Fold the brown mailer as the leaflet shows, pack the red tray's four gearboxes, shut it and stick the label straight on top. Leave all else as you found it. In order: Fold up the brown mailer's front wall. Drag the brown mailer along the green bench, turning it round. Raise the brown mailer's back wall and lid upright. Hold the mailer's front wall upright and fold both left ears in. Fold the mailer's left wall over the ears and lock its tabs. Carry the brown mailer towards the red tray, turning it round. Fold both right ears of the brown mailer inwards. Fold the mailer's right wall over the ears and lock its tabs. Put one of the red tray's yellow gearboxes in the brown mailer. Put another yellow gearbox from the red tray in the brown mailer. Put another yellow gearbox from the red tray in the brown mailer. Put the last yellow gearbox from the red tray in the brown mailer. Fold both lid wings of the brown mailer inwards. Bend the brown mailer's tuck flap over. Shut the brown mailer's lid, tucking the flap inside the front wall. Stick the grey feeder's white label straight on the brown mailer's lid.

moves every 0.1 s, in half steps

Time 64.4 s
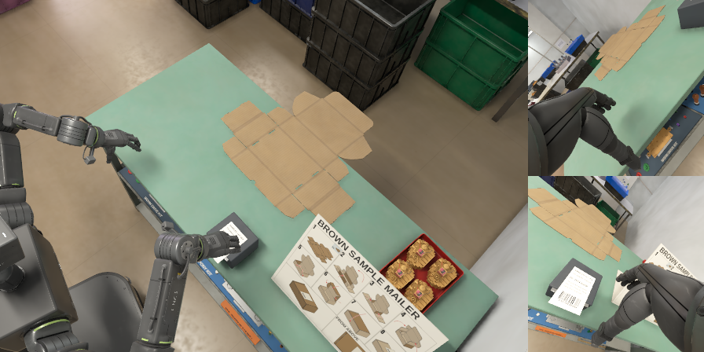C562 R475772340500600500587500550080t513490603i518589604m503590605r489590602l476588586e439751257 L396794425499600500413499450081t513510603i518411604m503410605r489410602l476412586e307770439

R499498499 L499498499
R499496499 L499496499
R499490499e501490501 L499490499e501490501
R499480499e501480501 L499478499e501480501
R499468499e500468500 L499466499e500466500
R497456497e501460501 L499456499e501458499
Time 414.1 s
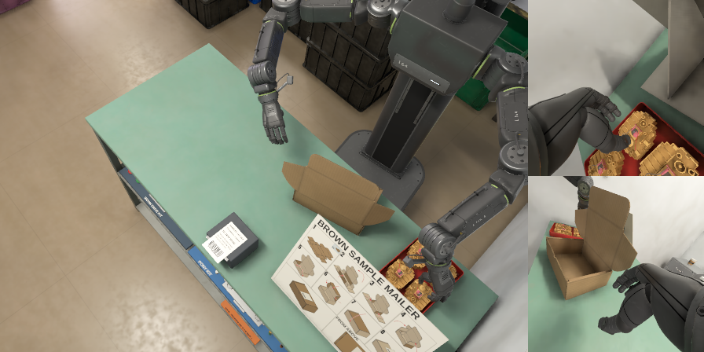C562 R524786443535593488502486401051t512507604i518571605m504572605r489572602l477573592e527745542 L622797321495600508449490585032t513483604i517438605m503439605r490438602l477436592e670731384

hold
hold
hold
hold
L498538508500496500500t500498500i500502500r500501500l500501500
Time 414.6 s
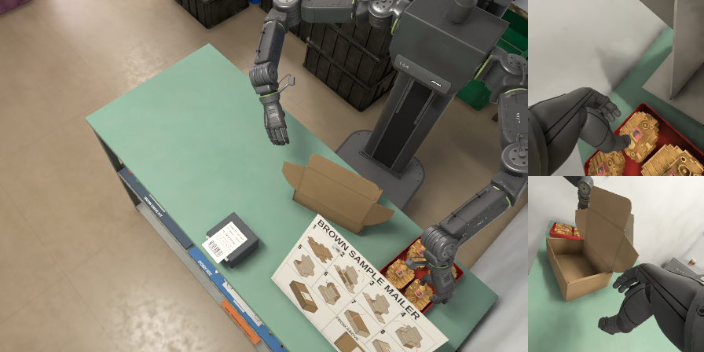C562 R525786442535593488503487401051t512507604i518571605m504572605r489572602l477573592e527745541 L623797320494599509448490585032t513483604i517438605m503439605r490438602l477436592e670731384

L496576509500494500500t500493499i500504499m500502500
L496588509t500498500i500502500m500501500
L499564505t500501500i500499500
L500532504
L502512503
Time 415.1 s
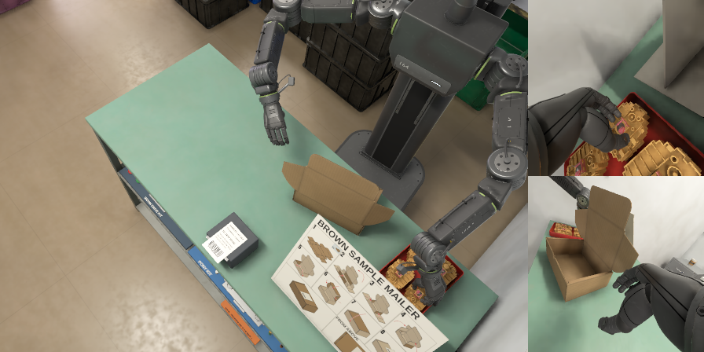C562 R525786442535593489503487401051t512507604i518571605m504572605r489572602l477573592e527745541 L622811321494599509446489584028t513481604i517440605m503440605r490439602l477437592e666739386

hold
Lt500499500i500503500m500502500r500503500l500501500
Lt500496500i500505500m500505500r500505500l500504500
Lr500505500
Lt500497500i500505500m500505500r500505500l500504500
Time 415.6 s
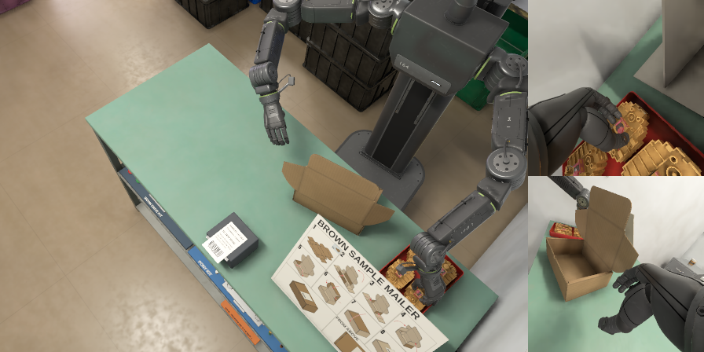C562 R525786442535593489502487401051t512507604i518571605m504572605r489572602l477573592e527745541 L622811321494599509446490584023t513479604i517443605m503444605r490443602l477440592e666739386

Lt500497500i500505500m500505500r500505500l500505500
Lt500497500i500505500m500505500r500505500l500506500
Lt500501500i501500500m500505500r500505500l500506499
Lt500498499i500502499m500500499r500505500l500506499
Lt501492498i500504498m500500499
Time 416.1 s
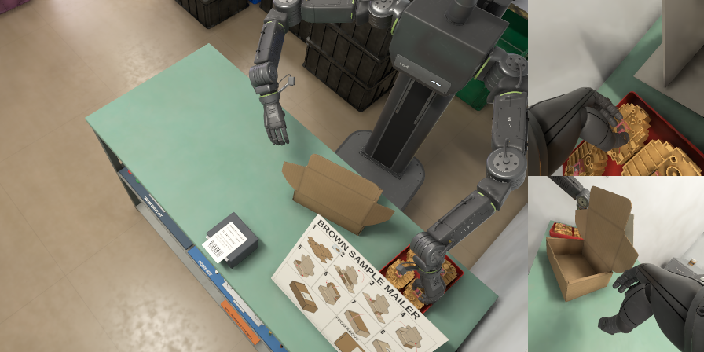C562 R525786442535593488502487401051t512507604i518571605m504572605r489572602l477573592e527745541 L622811321494599509446490584019t513479604i518446605m503448605r490451602l477448591e666739386

Lt501486497i499507498m501501499
Lt501486497m501503499
Lt501488497i500508498m500504499
Lr500501500l500501500
Lm500505498
L501498502
L501488502
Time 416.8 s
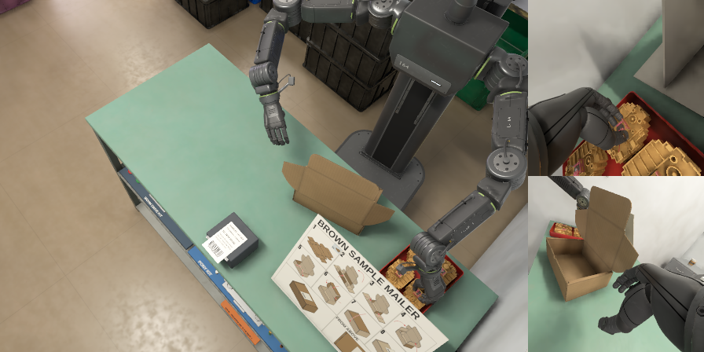C562 R525786442535593488502487401051t512508604i518571605m504572605r489572602l477573592e527745541 L622811321494599509446490584016t513476604i518447605m503448605r490453602l477451591e666739386

L501474502
L504450502
L504428502500502500500t501490497i499506498r500501500l500501500
Re500502496 L501406506497512499500e526442493
L494396513496522500500
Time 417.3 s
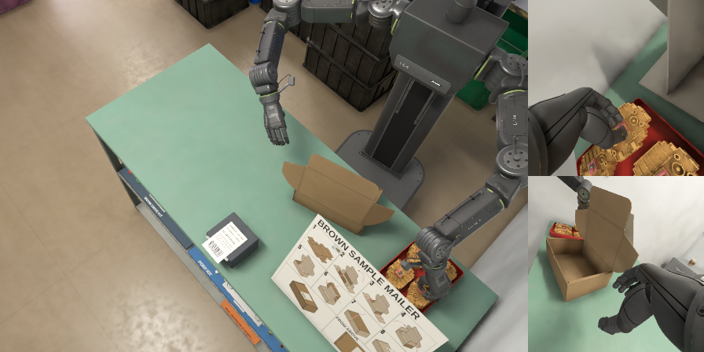C562 R525786442535593489503487401051t512507604i518571605m504572605r489572602l477573592e527745541 L622800321495600508448490585011t513473604i517450605m503449604r490454602l477452591e669733384

L478410537496530500500
L459436564496534500500e523444500
L442466586496536500500e507452503
L436486595496534500500e496464505
L431496600496534500500e489478504
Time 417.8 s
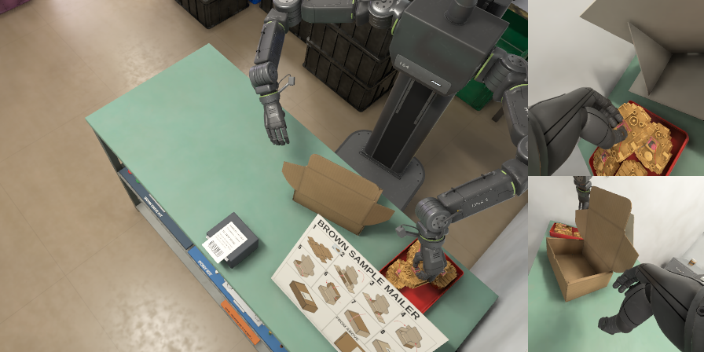C562 R525786442535593489503487401051t512507604i518571605m504572605r489572602l477573592e527745541 L613788334496600505470494595011t513473604i517450605m503449604r490454602l477452591e675721384

L434498600496534500500e481486504
L434500600496534500500e477490504
L434500600496534500500e471492506
L432500601496536500500e465492507
L431500599496536500500e459494509
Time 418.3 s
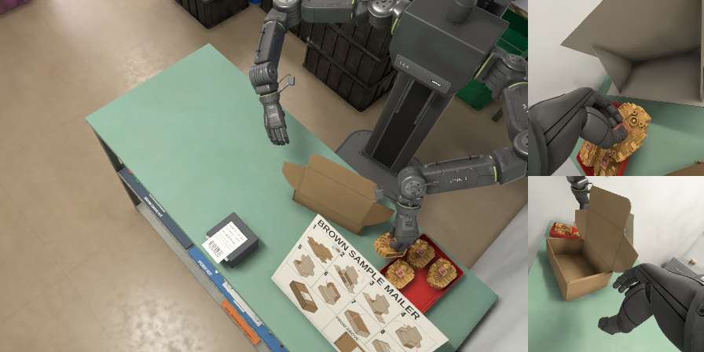C562 R525786442535593489503487401051t512507604i518571605m504572605r489572602l477573592e527745541 L598788355497600501495499600011t513473604i517450605m503449604r490454602l477452591e670718385

L433500598494536501500e457496510
R503498501 L434500600494534501500e452494513
L436500599494534501500
L435500597496534500500e441496519
L435500597496534500500e437480526
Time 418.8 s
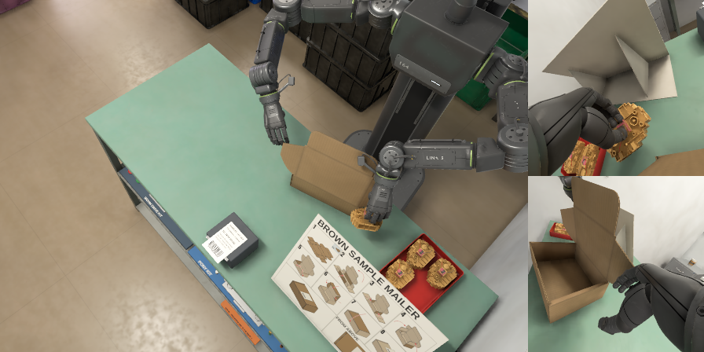C562 R525786442535593489502487401051t512508604i518571605m503572605r489572602l477573592e527745541 L583788376497600497521504598011t513473604i517450605m503449604r490454602l477452591e660716388

L435500597496534500500e431478532
L432502601494536501500e432482534
L433500598494536501500
L435500597494536501500
L436500592494534501500
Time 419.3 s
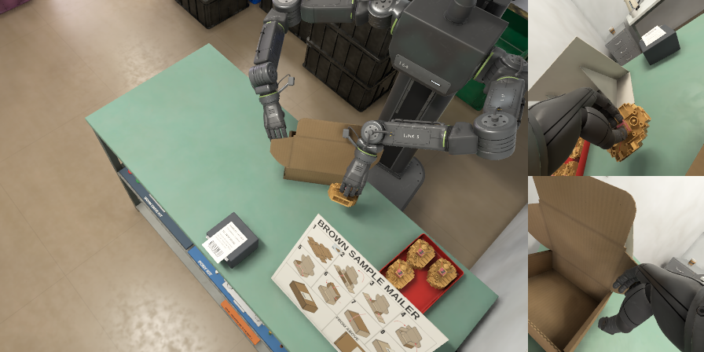C562 R525786442535593488502487401051t512507604i518571605m504572605r489572602l477573592e527745541 L568788397496600494545507589011t513473604i517450605m503449604r490454602l477452591e646714395

L432504566494534501500
L433508536494532501500
L451508511497524502500
L477504500497512502500
hold
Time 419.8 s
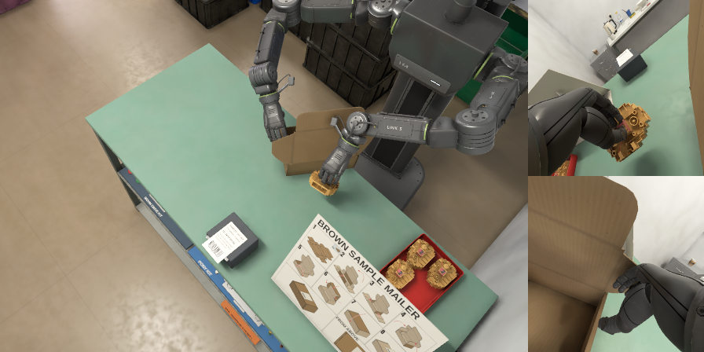C562 R524786442535593488502487401051t512507604i518571605m504572605r489572602l477573592e527745541 L556790405494600492562510578011t513473604i517450605m503449604r490454602l477452591e638717400

hold
hold
L503498501
hold
hold
R485498525503492512500t500506500i500495500m500495500r500495500l500495500 L527494475502502499500
